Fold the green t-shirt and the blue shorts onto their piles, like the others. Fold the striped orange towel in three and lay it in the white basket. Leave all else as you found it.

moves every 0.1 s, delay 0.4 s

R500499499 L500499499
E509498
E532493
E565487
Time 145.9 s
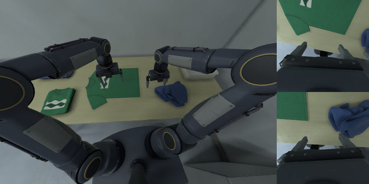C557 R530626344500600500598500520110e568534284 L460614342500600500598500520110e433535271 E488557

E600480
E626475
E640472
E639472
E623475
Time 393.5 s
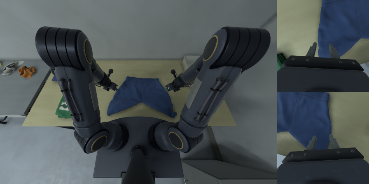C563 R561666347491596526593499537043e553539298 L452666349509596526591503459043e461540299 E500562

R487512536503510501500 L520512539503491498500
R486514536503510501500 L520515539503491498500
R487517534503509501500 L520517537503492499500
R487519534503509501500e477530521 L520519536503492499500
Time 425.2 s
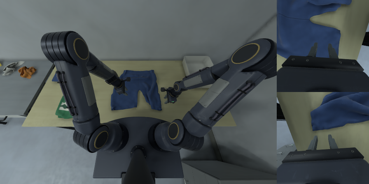C562 R556680321484599500505501600036e584549301 L481675338532595500507498400036e450548310 E500562

R493507494500498499500 L536507491
R495505495501499499500 L526505493500501498500
L514502495
L504500498
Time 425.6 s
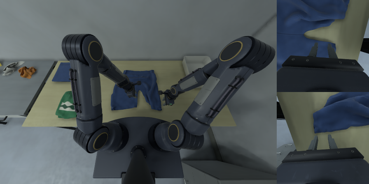C562 R553684319485599500502500600033e577550306 L500680333536593500504499400033e460553314 E500562

hold
hold
R499501499 L502502500500498500500
R498503498 L506505499500496500500
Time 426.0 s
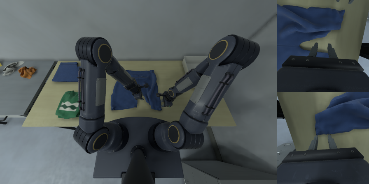C562 R551685317486599500500500600033e574551308 L510682331537593500503499400033e463555315 E500562

R498506498 L510509499501494501500
R498507497 L512511499501492501500
R498509497 L513513499500490501500
R498510497 L512514499500489501500
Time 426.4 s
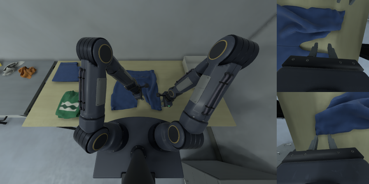C562 R551686317486599500500500600033e573551309 L511683331537593501506498400033e464556316 E500562

R498511498 L511515499500489502500
R498511498 L510515499501489502500
R498513498 L509516500501492501500
R498515499 L507517500500496500500
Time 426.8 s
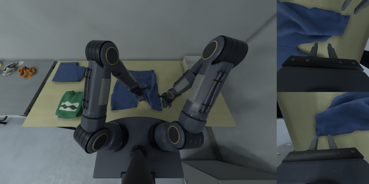C562 R550690316486599500500500600033e570555313 L516688331535593506519499402033e469560319 E500562

R498517499 L504518500
R499517498 L504517500
R499514499500500500500 L502514499
R499510499 L501509499
